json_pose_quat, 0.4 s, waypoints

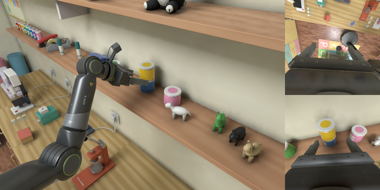R 807 -150 652, 85 -20 -50, -23 -97 -1, 93. L 395 564 770, 0 0 -100, 0 -100 0, 110. Camera 320 -597 1034, 62 53 -58, 64 -77 -3
{"right": {"position": [0.807, -0.150, 0.652], "rotation": [0.055, 0.858, -0.104, 0.499], "gripper": 0.093}, "left": {"position": [0.395, 0.564, 0.770], "rotation": [0.001, 1.000, 0.000, -0.001], "gripper": 0.110}}

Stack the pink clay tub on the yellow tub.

{"right": {"position": [0.773, -0.192, 0.634], "rotation": [0.124, 0.842, -0.233, 0.471], "gripper": 0.080}, "left": {"rotation": [0.001, 1.000, 0.000, 0.000]}}
